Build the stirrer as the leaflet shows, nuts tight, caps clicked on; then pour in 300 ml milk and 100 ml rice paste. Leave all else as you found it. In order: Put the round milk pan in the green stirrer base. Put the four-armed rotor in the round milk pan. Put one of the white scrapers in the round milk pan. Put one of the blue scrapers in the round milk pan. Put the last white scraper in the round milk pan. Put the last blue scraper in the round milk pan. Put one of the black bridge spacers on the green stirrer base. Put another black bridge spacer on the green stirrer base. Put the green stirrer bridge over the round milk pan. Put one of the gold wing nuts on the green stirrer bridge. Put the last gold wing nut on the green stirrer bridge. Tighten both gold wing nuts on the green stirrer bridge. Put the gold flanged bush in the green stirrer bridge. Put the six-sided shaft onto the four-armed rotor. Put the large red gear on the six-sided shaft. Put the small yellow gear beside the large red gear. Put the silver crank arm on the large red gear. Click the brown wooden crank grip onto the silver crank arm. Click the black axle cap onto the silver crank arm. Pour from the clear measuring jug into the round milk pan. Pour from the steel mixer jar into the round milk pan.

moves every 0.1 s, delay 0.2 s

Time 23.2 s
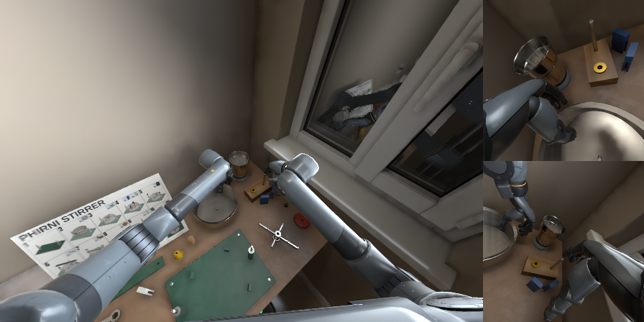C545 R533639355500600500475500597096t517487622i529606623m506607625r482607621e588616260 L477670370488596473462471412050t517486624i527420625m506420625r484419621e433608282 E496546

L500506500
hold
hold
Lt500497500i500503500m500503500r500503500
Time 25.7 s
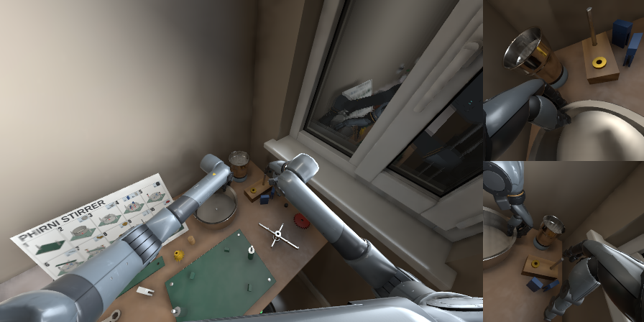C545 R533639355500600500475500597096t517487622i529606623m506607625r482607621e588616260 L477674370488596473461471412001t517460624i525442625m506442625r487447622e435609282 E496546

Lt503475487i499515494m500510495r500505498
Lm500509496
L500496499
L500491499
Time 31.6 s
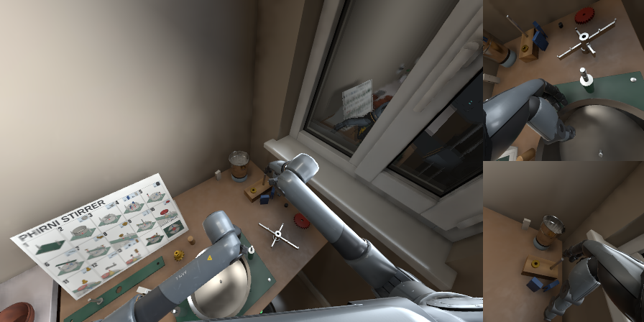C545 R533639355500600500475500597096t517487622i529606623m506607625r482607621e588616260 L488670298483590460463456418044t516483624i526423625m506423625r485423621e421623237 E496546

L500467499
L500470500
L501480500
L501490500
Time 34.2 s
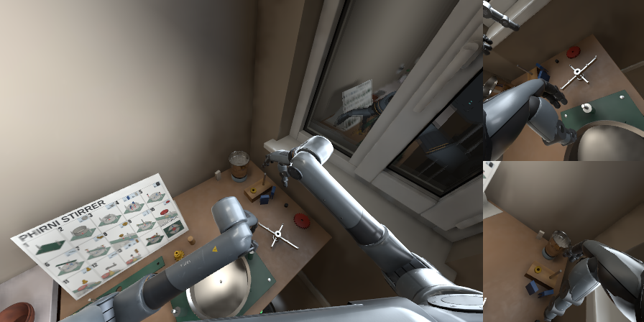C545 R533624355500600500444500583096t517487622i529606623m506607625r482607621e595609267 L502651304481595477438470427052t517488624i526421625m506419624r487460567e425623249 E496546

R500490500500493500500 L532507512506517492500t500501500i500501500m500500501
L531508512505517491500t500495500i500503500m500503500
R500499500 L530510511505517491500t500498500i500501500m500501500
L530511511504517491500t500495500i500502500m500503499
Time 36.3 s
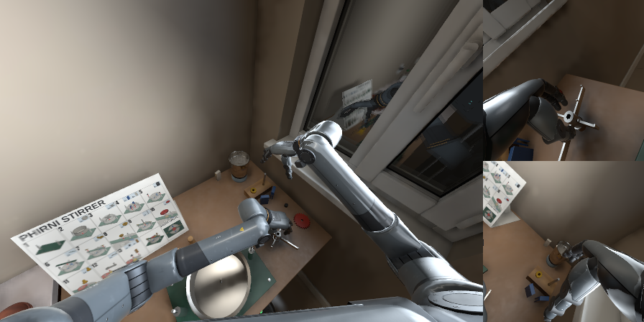C545 R533616355500600501430500571096t517487622i529606623m506607625r482607621e597605272 L536672314506600501402506480044t517483624i526423625m506423625r487460567e434619264 E496546

L500509499
L500504500
hold
hold
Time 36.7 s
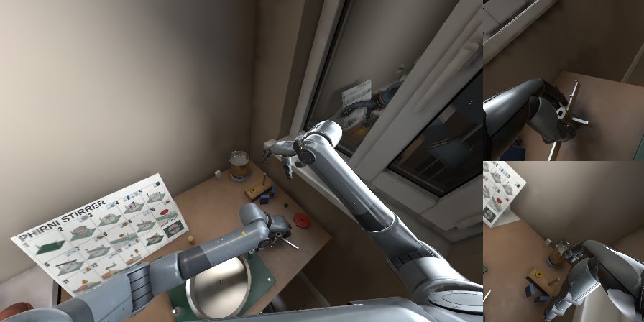C545 R533616355500600501430500571096t517487622i529606623m506607625r482607621e597605272 L537677313506600501402506480044t517483624i526423625m506423624r487460567e435620263 E496546

Lt500497500i500503500m500503500
Lt500495500i500505500m500505500
Lt500495500m500505500
Lt500495500i500505500m500505500
Lt500496500i500500499m500505500
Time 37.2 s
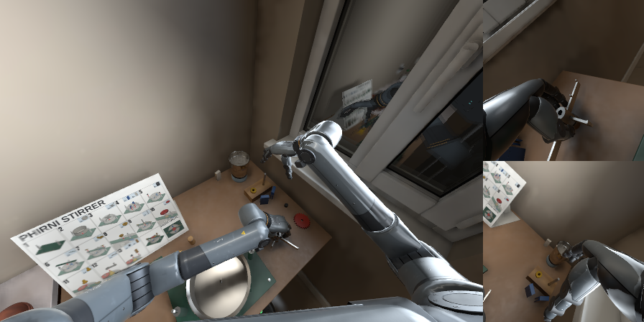C545 R533616355500600501430500571096t517487622i529606623m506607625r482607621e597605272 L537677313506600501402506480037t517480624i526427625m506426625r487460567e435620263 E496546

Lt500496500i500499500m500500499
Lt500495500m500498500
Lt500495500m500498500
Lt500495500
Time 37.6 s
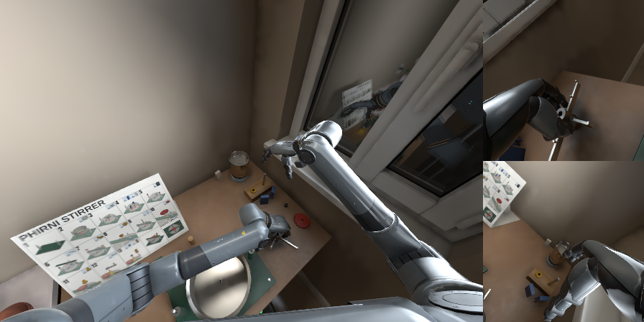C545 R533616355500600501430500571096t517487622i529606623m506607625r482607621e597605272 L537677313506600501402506480031t517476624i526427624m506429624r487460567e435620263 E496546

Lt500500499
Lt500495498i500503499m500503499
Lt501489497i500506499m500506499r500500497
Lt501492498i500505499m500504499
Lt501491498m500504499r500500497
Lt501489497i500505499m500505498r500500497
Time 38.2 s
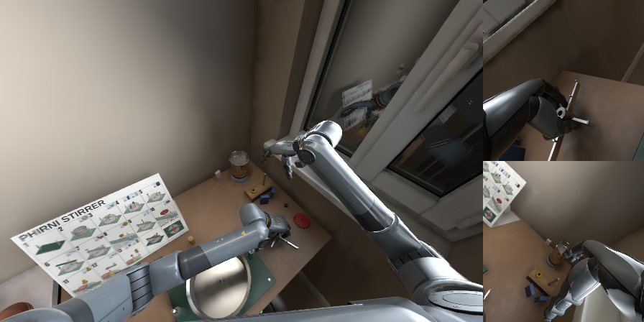C545 R533616355500600501430500571096t517487622i529606623m506607625r482607621e597605272 L536677313506600501402506480025t517471623i526429624m506430624r487460565e435620263 E496546

Lt501488497i500506499r500500497
Lt501487496i499507499m500506498r500500497
R501501499 L500498499t501487496r500500497
R506503495500496500500 L500492499t502486496
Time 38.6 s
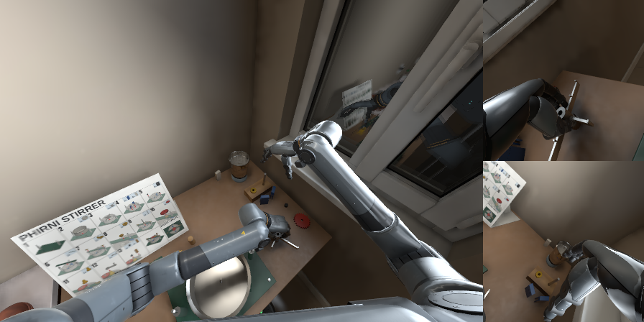C545 R533616355500600501430500571096t517487622i529606623m506607625r482607621e597605272 L537677313506600501402506480024t517470623i526429624m506430624r487460561e435620263 E496546

R512506489500491500500 L500483499i499508498m500507498r500499498
R520510482500486500500 L501467497t502485496r500499498
R526514477500483500500 L501453493t502483495i499509498m500508498
R529515475500481500500 L501446490501497500500t502482494r500499499
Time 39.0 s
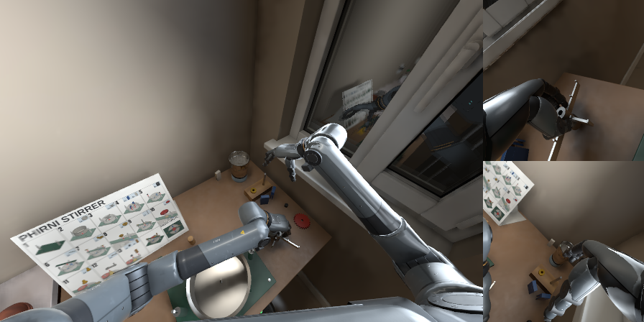C545 R536618351500600501424500565096t517487622i529606623m506607625r482607621e599605269 L536672313506600501402506480023t517470623i526430624m506431624r487459558e434620263 E496546

R528514476500482500500 L500446488500494500500t502482494i499509498m500509497
R522511480499485500500 L500447486499489500500t502483494i499509498m500510496r500498499
R516508486499489500500 L500448485500484500500
R509505493499494499500 L500448485500482500500e508501501
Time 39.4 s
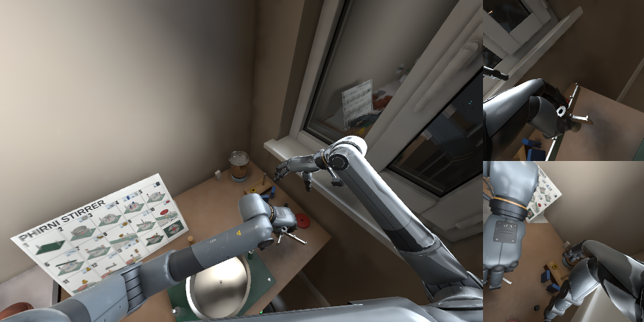C545 R549625340499600501408499540096t517487622i529606623m506607625r482607621e607602256 L537647308506600502405507471021t517468623i526431624m506430624r487458557e432620262 E496546

L500450484499482500500e506496513
R499500500500500500500 L500460488499485500500e504492519
L500473491500490501500e503491519
L500486495500495501500e502494512
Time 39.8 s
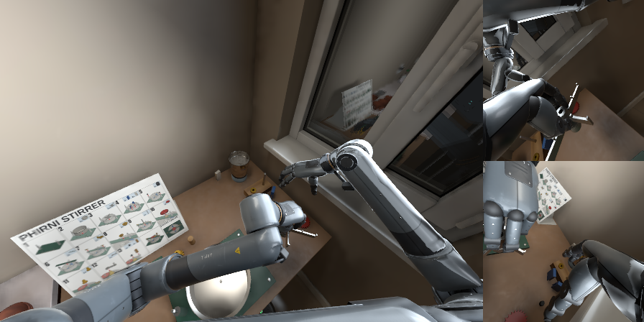C545 R551626338500600500406500535096t517487622i529606623m506607625r482607621e608602254 L536627302506600503415507447021t517468623i526431624m506431624r486457556e435619266 E496546

Le501498505
hold
hold
hold
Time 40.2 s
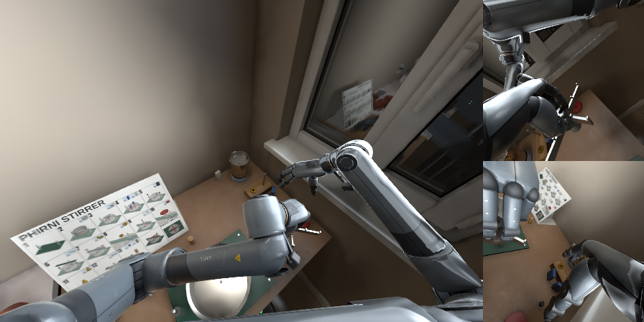C545 R551626338500600500406500535096t517487622i529606623m506607625r482607621e608602254 L537623301506600504418507444021t517468623i526431624m506430624r486457556e435618269 E496546

B498500506
B496500516
B492500529
B489500540
R498499499 L498499499 B486499550
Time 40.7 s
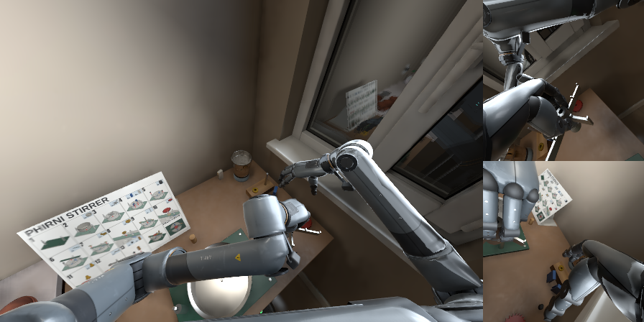C545 R551626338499600500406499535096t517487622i529606623m506607625r482607621e608602254 L536623301505600503418506444021t517468623i526431624m506430624r486457556e435618268 E496546

B484499558
L499499500 B482499565
R499500500 B481499570
B479498575
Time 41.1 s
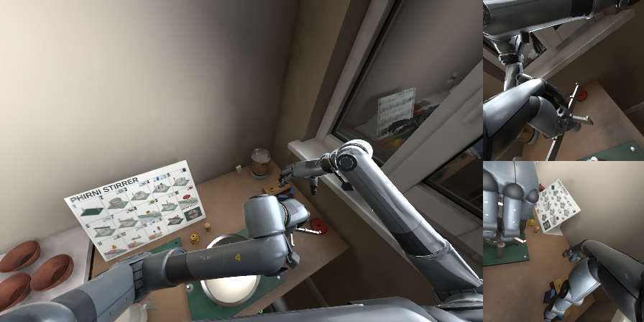C545 R551626338500600500406500535096t517487622i529606623m506607625r482607621e608602254 L536623301506600503418507444021t517468623i526431624m506430624r486457556e435618268 E496546

L500499500500499500500 B478498578
L499499499 B478498578
B479498576
B479498574
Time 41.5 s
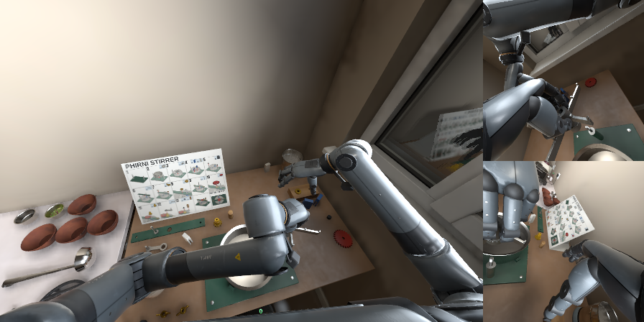C545 R551626339500600500406500535096t517487622i529606623m506607625r482607621e608602254 L536623301506600503418507443021t517468623i526431624m506430624r486457556e435618268 E496546

B480498571
L501499500 B482499565
B484499557
R501500500 B486499548
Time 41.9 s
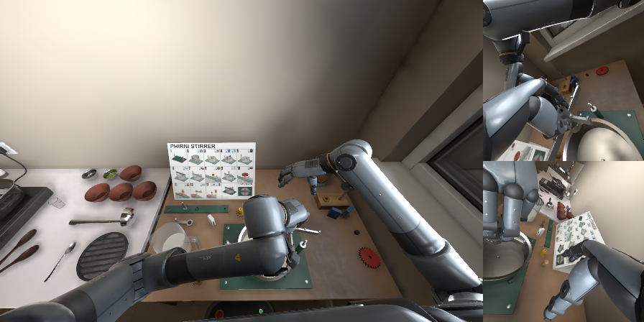C545 R551626339500600500406500535096t517487622i529606623m506607625r482607621e608602255 L536623301506600504418507443021t517468623i526431624m506430624r486457556e435618269 E496546

B489499540
B492499529
R501500500 B495499517
R502500500 L501500500500501500500 B499499507
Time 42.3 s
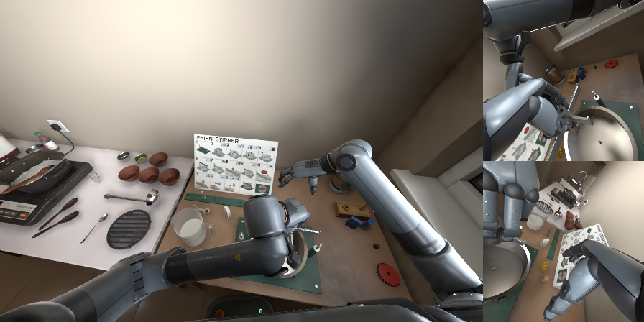C545 R551626339500600500406500535096t517487622i529606623m506607625r482607621e608602255 L536623301506600504418507443021t517468623i526431624m506430624r486457556e435618269 E496546

hold
hold
hold
hold
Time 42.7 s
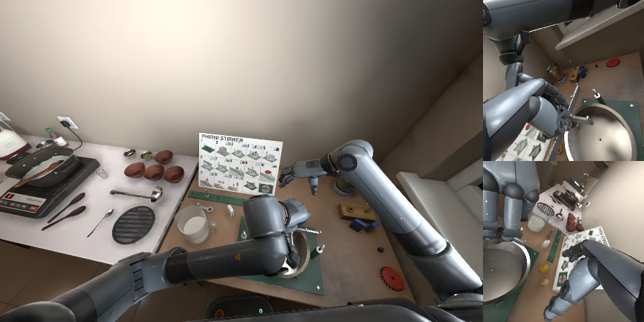C545 R551626338500600500406500535096t517487622i529606623m506607625r482607621e608602254 L537624301506600504418507444021t517468623i526431624m506430624r486457556e435618268 E496546

B500500500
R500502500 L500502500
R500510500e500509500 L500509500t501484495m500511496e500509500
R500519500e500518500 L500517500e500518500
